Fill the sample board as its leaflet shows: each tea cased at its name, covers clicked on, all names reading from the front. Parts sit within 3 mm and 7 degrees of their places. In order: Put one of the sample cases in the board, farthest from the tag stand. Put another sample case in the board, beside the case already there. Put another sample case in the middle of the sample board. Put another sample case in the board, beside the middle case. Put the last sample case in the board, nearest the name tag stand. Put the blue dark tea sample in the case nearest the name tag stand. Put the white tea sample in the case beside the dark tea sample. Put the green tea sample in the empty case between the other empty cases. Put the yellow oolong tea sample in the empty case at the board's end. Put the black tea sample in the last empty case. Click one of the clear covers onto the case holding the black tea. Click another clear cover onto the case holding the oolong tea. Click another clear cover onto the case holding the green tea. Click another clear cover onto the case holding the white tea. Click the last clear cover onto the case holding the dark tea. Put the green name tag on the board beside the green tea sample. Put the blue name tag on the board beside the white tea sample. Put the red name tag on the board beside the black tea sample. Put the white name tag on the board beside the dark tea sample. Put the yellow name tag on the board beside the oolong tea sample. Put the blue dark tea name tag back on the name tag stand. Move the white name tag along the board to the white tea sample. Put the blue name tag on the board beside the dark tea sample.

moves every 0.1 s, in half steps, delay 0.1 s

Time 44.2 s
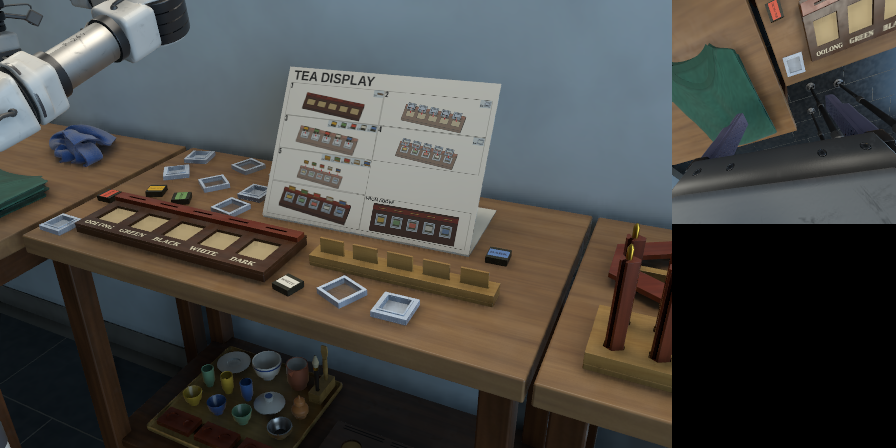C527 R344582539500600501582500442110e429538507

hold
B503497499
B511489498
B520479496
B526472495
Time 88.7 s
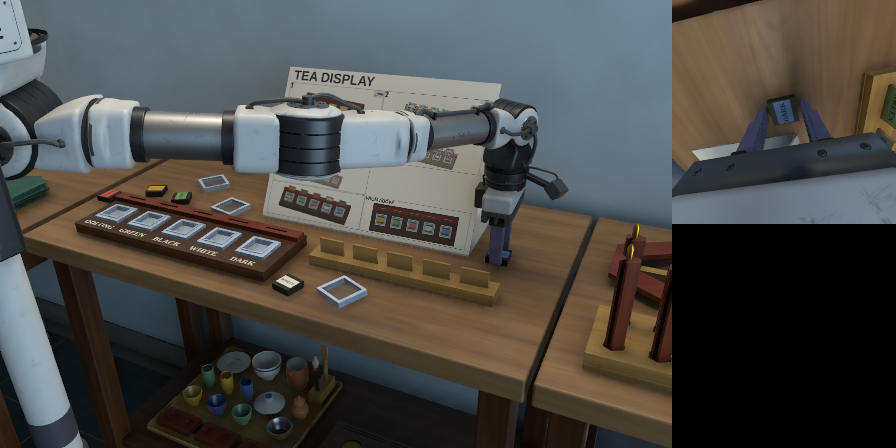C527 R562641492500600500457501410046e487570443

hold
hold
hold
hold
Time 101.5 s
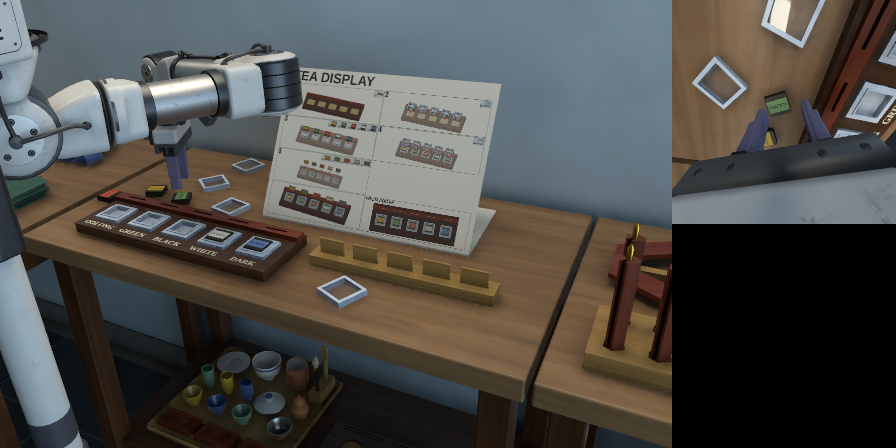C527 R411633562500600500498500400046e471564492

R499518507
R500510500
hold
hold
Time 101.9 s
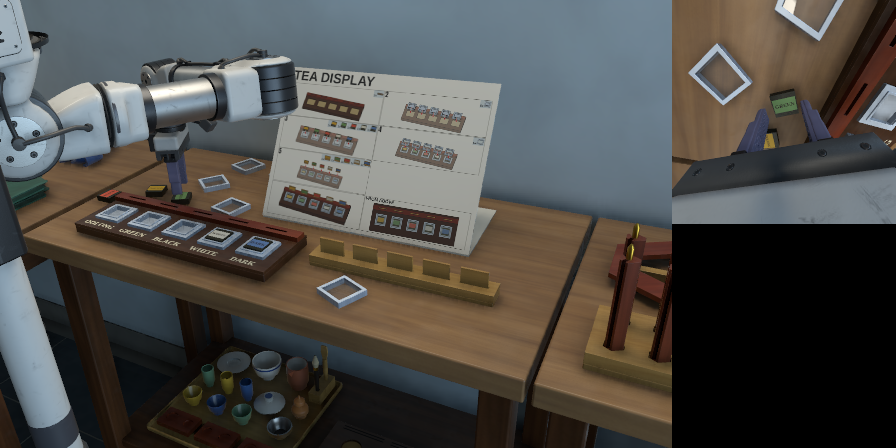C527 R410636563500600500502500400046e469566495

hold
R501510499500498500500
R501520499
R501522499
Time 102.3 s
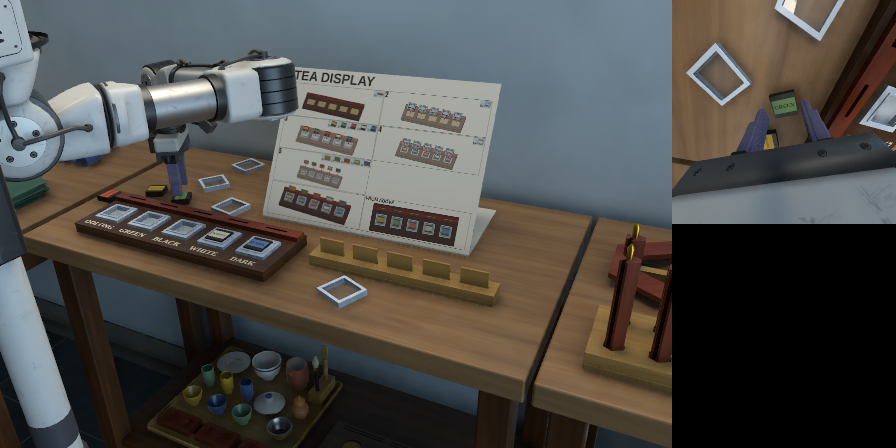C527 R410638563500600500503500400046e469567495

R501518499
R500512500
R500508500
hold
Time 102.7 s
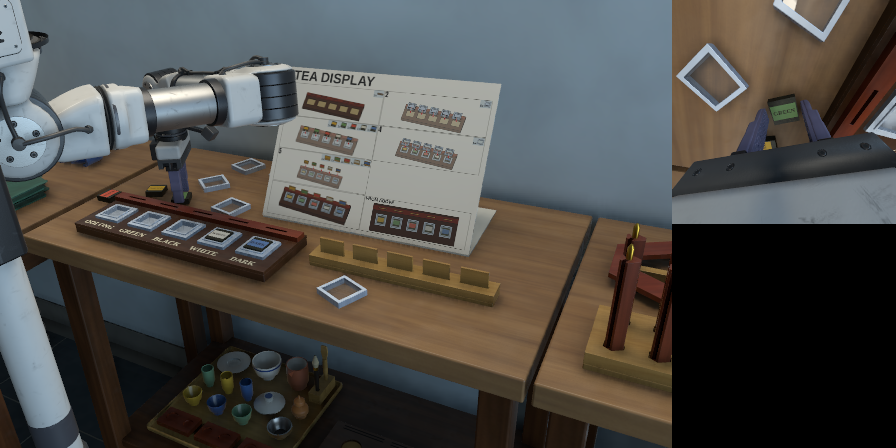C527 R410641563500600501503501400046e469569495

hold
hold
R500500500500500500481
hold
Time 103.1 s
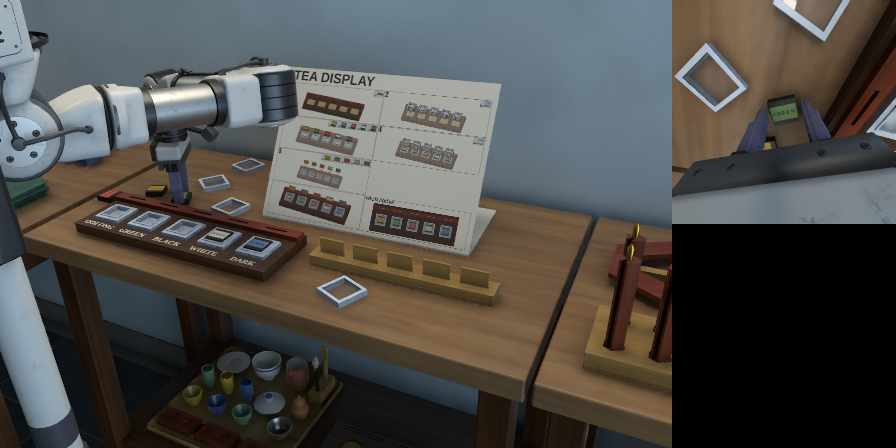C527 R410641563500600501503501400046e469569495

hold
hold
hold
hold
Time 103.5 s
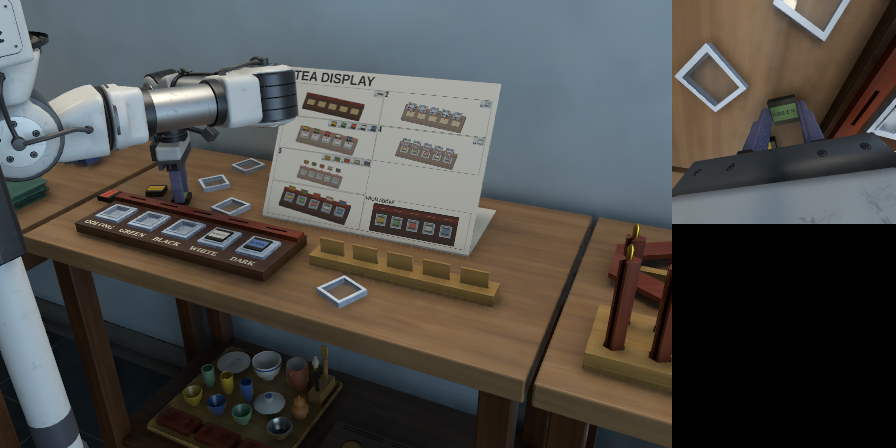C527 R410641563500600501503501400036e469569495

R500492500
R500480500
R499460493500486500500
R496438482500462500500e509458492
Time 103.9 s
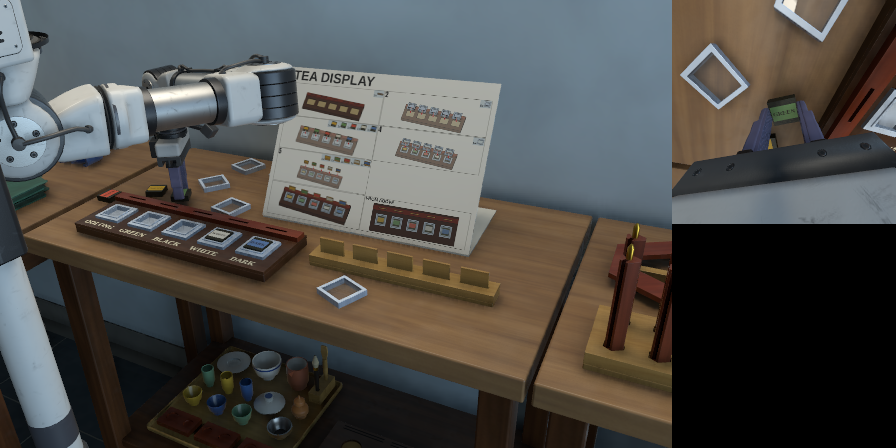C527 R410638563500600501504501400036e469569495

R489434458500444500500
R482446425500436500500
R481468404499432501500
R478488395497430500500e529486452
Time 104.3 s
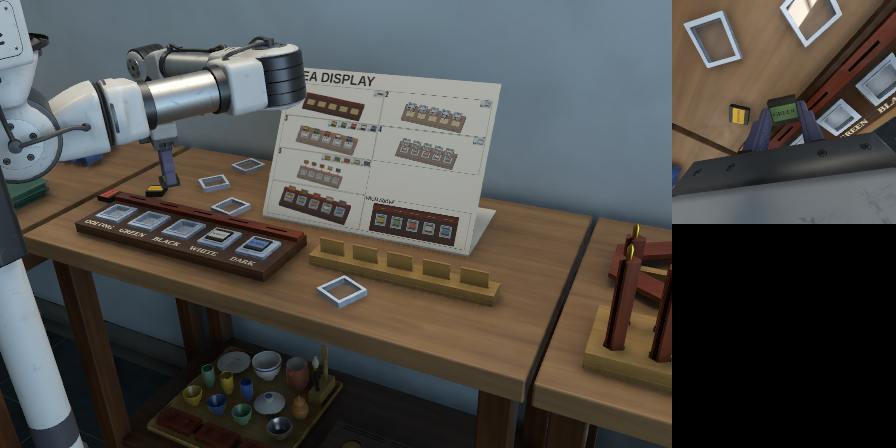C527 R408626551500600501544501410036e473561490

R478504398499434499500e521492459
R481514409499440499500e520500463
R486520435499450501500e513506473
R492522466499462501500
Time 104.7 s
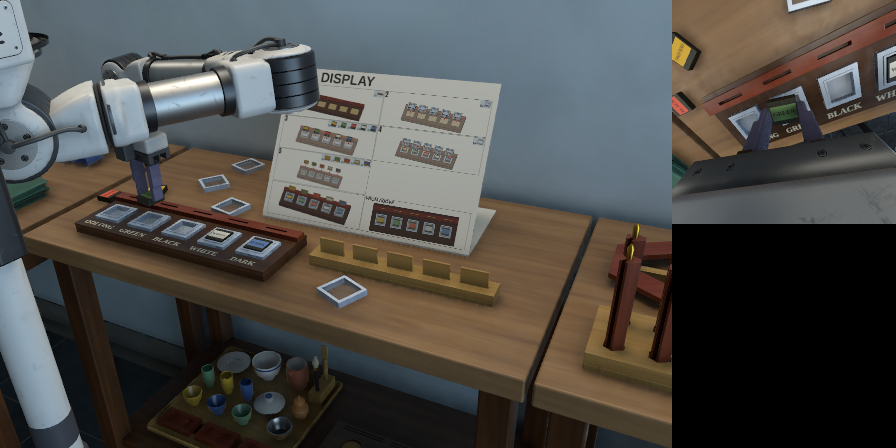C527 R404627531500600501580500440036e478560480

R497516486499476501500
R499506496
R499502499500498500500
hold
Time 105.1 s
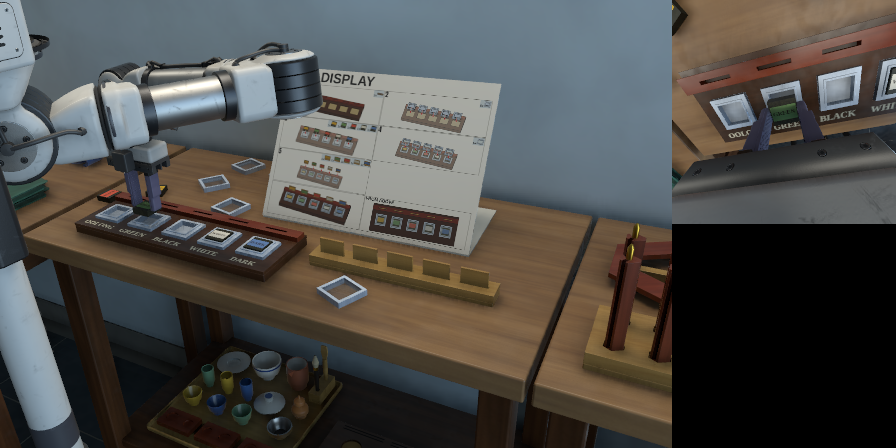C527 R403630528500600500588501453036e479561478

hold
R500510500
R500518500500498500500
R500520500
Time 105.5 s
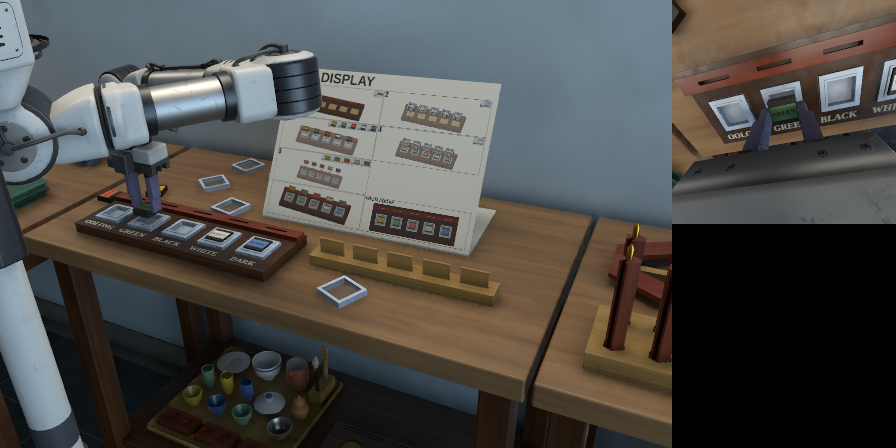C527 R403631528500600500588500453036e479561479

R500518500
R500516500
R500514500
R500508500
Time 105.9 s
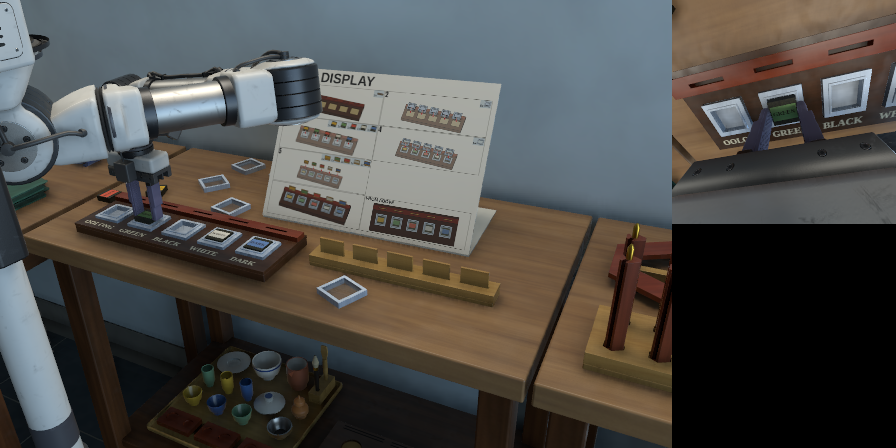C527 R403635528500600500589500454036e479564479

hold
R500500500
hold
R500500500500500500510
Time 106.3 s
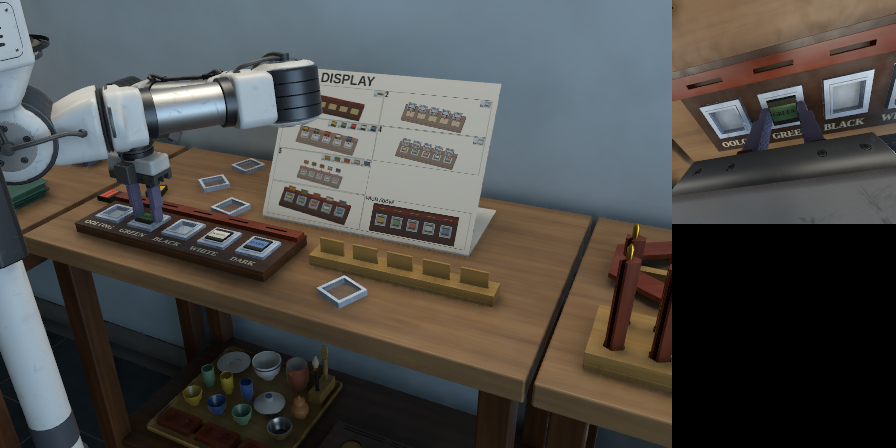C527 R403636528500600501589500454036e479564479

hold
hold
hold
hold
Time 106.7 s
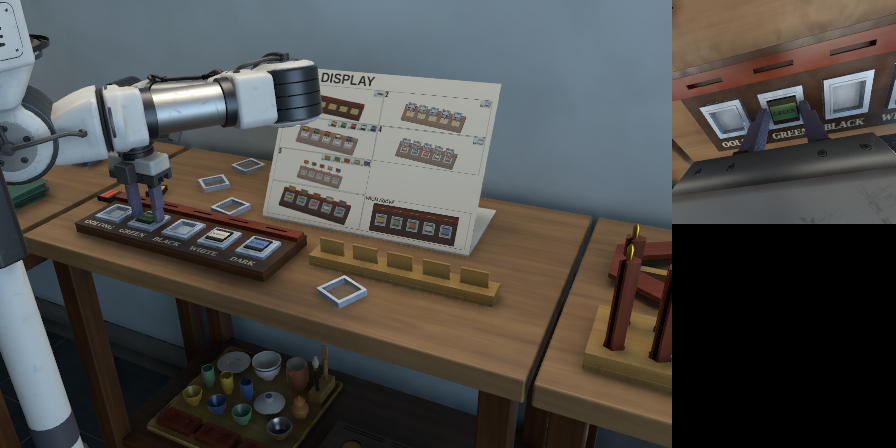C527 R403636528500600501589500454046e479564479

hold
R500498500
R500486500
R500472506500504500500
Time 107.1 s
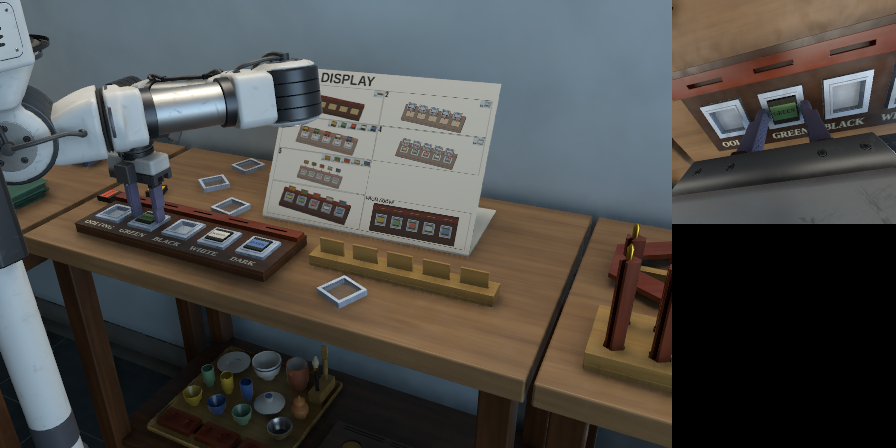C527 R403635528500600501589500454046e479564479

R494466528500522500500
R488468557500542500500e481486541
R485478582500556500500e471490559
R483488596500560500500e463498565
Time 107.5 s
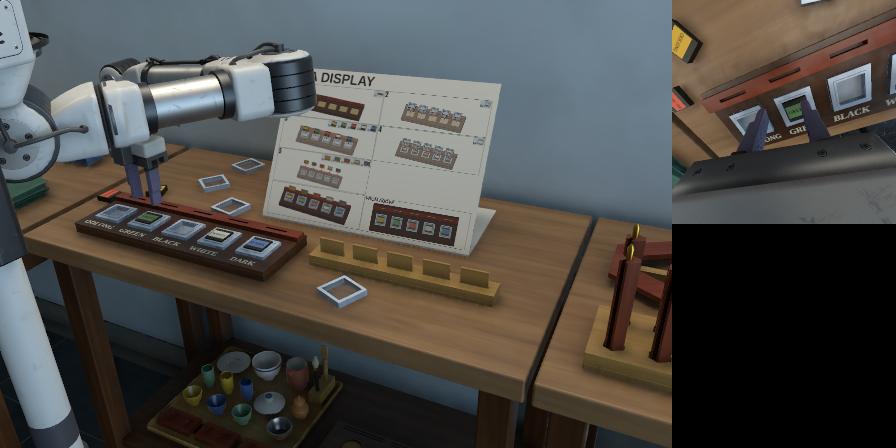C527 R402629534500600501580501440046e477562483

R481496600500562500500e457504568
R481500600500562500500e454502565
R481508600501562499500
R483516599501560499500
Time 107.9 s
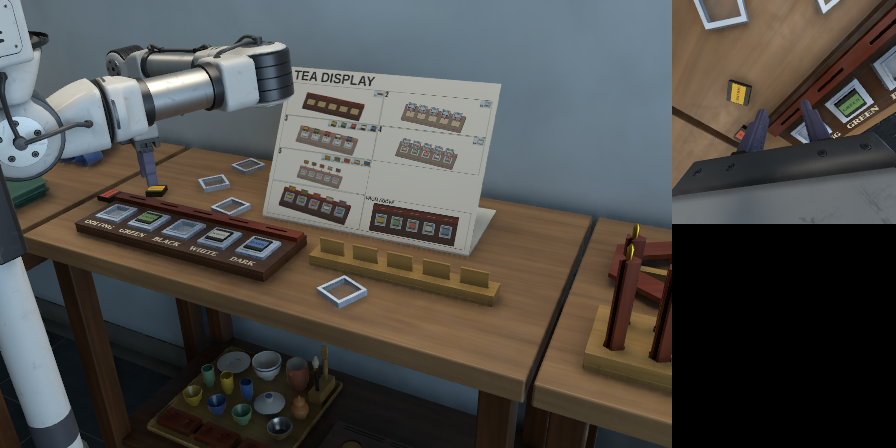C527 R397628557500600500540500409046e468562497

R484528583503556500500
R488536562503552500500
R494532537501540499500
R499524516501528499500e489510508
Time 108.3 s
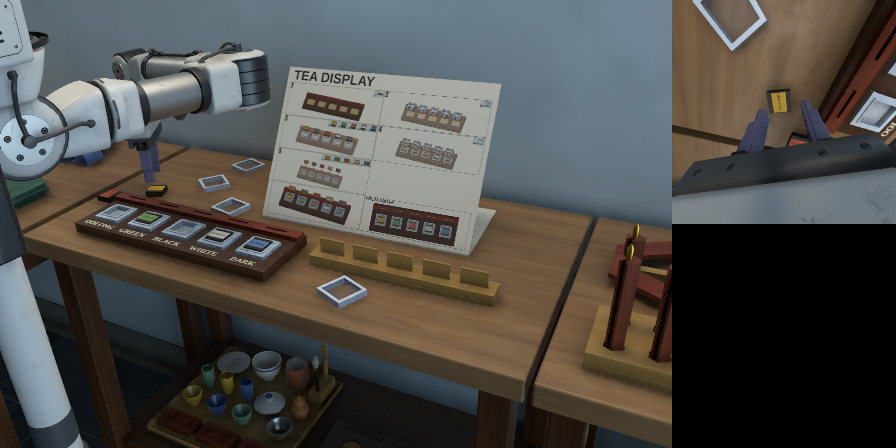C527 R394633572500600500505500400046e458566508

R500514503501516501500e499502501
R500506500
hold
hold
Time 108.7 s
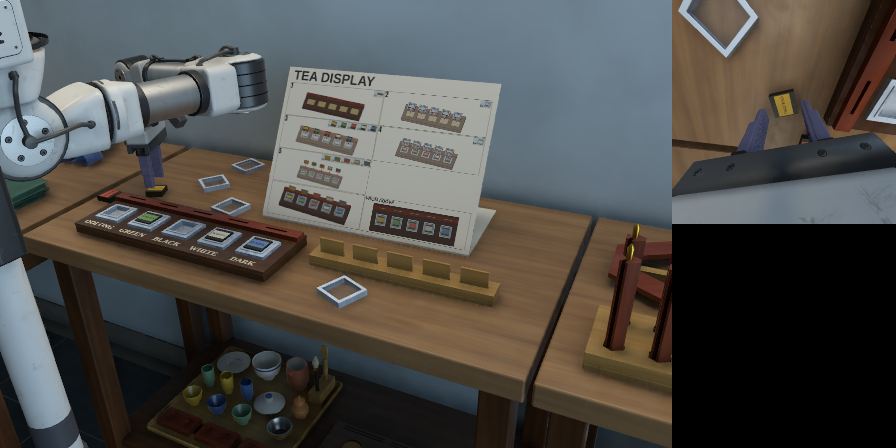C527 R394636575500600500491500400046e457568509

R501510499
R501520499
R501522499
R500518500
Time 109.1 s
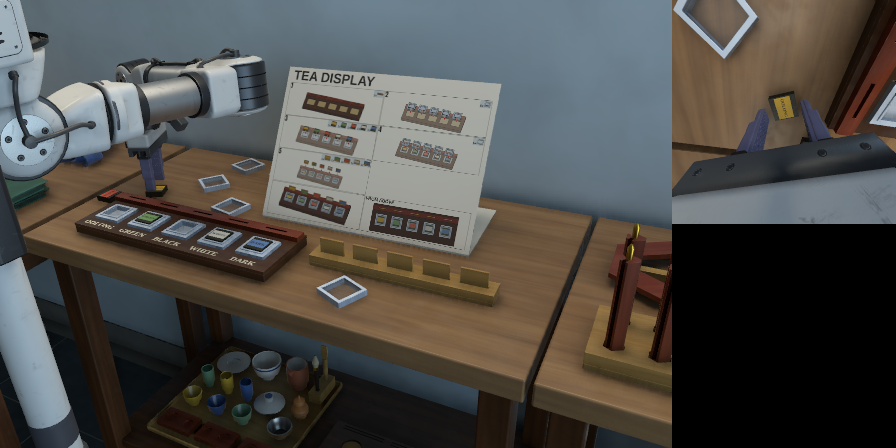C527 R394638574500600501491501400046e457569509

R500512500
R500506500
R500502500
hold
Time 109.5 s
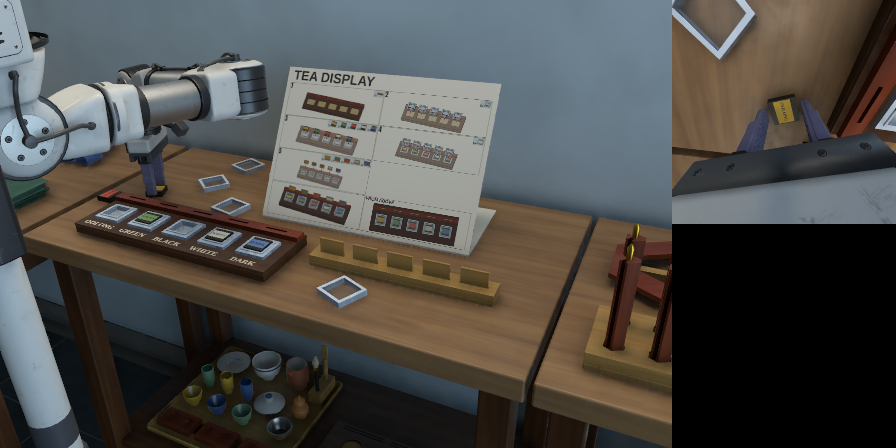C527 R394641574500600501491501400046e457570509

hold
R500500500500500500481
hold
hold
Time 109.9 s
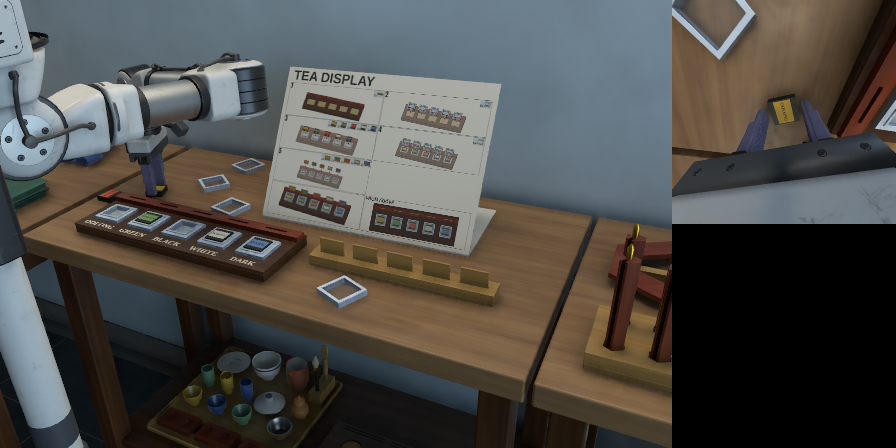C527 R394641574500600501491501400046e457570509

hold
hold
hold
hold
